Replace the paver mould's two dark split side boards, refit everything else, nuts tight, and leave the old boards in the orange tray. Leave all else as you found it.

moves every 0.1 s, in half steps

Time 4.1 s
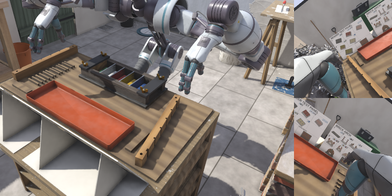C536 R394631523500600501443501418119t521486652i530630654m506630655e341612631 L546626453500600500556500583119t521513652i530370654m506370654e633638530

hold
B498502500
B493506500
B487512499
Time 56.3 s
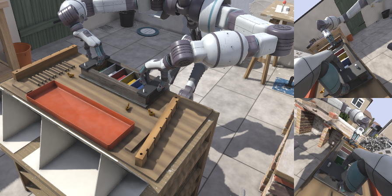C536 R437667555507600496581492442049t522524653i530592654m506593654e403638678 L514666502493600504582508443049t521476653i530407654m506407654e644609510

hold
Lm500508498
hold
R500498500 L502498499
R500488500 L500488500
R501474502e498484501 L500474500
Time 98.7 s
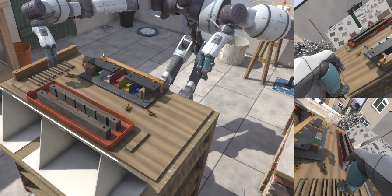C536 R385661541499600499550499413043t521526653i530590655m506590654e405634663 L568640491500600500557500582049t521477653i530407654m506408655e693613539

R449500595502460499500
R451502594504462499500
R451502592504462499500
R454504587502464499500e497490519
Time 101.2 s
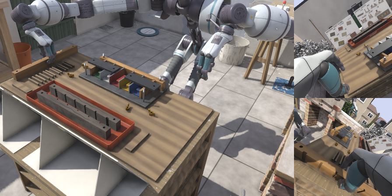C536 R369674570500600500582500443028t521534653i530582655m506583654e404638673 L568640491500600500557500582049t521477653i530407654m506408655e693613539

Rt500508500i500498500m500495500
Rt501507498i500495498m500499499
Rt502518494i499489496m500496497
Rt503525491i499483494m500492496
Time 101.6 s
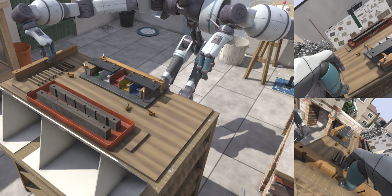C536 R369674570500600500582500443024t521536653i530580655m506580655e404638673 L568640491500600500557500582049t521477653i530407654m506408655e693613539

hold
Rt503526492i500481494m500490497
hold
hold
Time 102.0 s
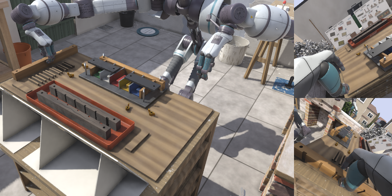C536 R369674570500600500582500443022t521536653i530579654m506579654e404638673 L568640491500600500557500582049t521477653i530407654m506408655e693613539

R502470499t503526491
R502440499
R502414499e497462490
R502404501e496454487
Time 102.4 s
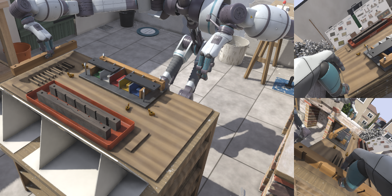C536 R370664570500600500582500443022t521536653i530579655m506579655e403634671 L568640491500600500557500582049t521477653i530407654m506408655e693613539

R504402499e498454484
R509412495502502499500
R531438483502514499500
R554464471500526500500
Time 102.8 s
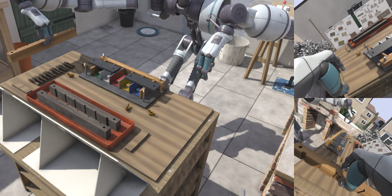C536 R372647568500600501580500440022t521536653i530578655m506579655e403626669 L568640491500600500557500582049t521477653i530407654m506408655e693613539

R570484462500534500500
R578492458498538501500e497508534
R582500452498538499500e498506532
R581500455498538499500e498506523
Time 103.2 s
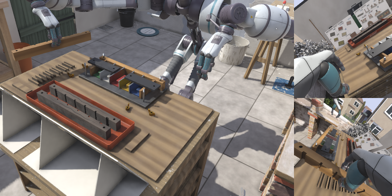C536 R388645559499600501561501421022t521536653i530579655m506579655e403628675 L568640491500600500557500582049t521477653i530407654m506408655e693613539

R581500455498538499500e499508513
R583500454498538499500e500504506
R582498452498538499500e500496500
R583500454498538499500e500492492
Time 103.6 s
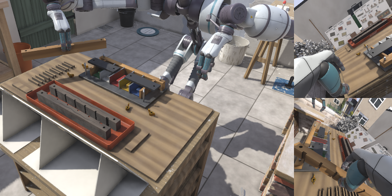C536 R405645549499600501537501407022t521536653i530579655m506579655e402628676 L568640491500600500557500582049t521477653i530407654m506408655e693613539

R583498454498538499500
R583500454498538501500
R582500452498538501500
R580498453498538501500
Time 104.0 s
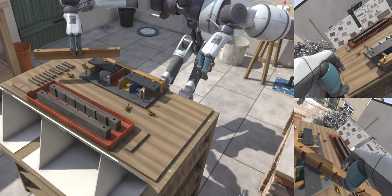C536 R422646539499600501509501400022t521537653i530579655m506579655e403627671 L568640491500600500557500582049t521477653i530407654m506408655e693613539

R581498455498536501500e508486446
R581500455498536499500e509484443
R583500454499538498500e514484430
R581498455500538500500e518486422
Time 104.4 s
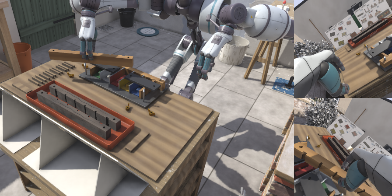C536 R439646530500600501481501402022t521536653i530579655m506579655e405624658 L568640491500600500557500582049t521477653i530407654m506408655e693613539

R580498453500538500500e523486417
R581498455500538500500e529484409
R581500455500538500500e534484406
R577500456501536502500e539482408
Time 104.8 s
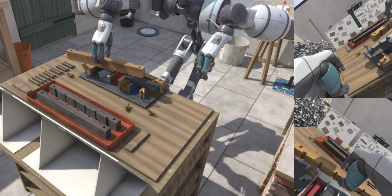C536 R456646520500600501454501411022t521536653i530579655m506579655e411621639 L568640491500600500557500582049t521477653i530407654m506408655e693613539

R557510468499526502500
R536520482498516501500
R515518494500508500500
hold
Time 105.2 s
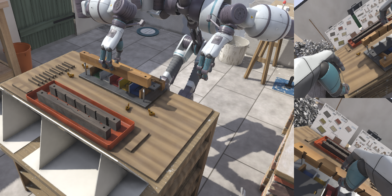C536 R465649515500600500442500418022t521537653i530579655m506579655e416621629 L568640491500600500557500582049t521477653i530407654m506408655e693612539

hold
R500498500
hold
hold
